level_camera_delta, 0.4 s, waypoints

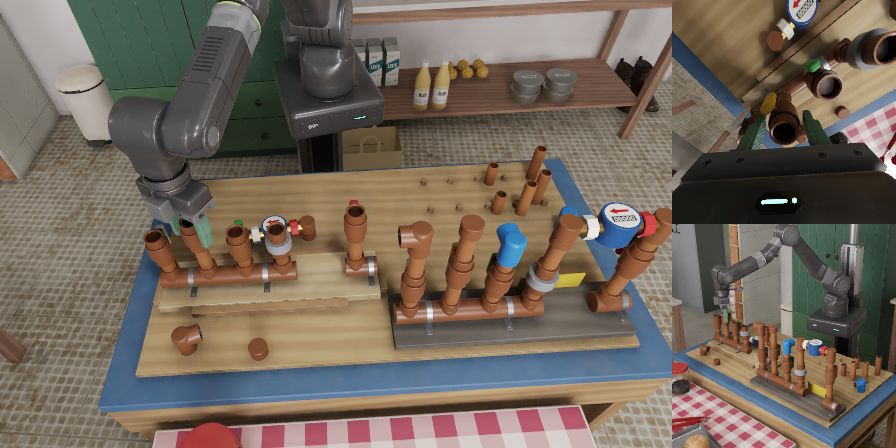R -267 584 502, 0 100 0, 88 0 -48, 53. Base. Camera 763, -3 75 66, 100 3 0

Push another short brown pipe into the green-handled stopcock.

R501483500500500500500 B500500500
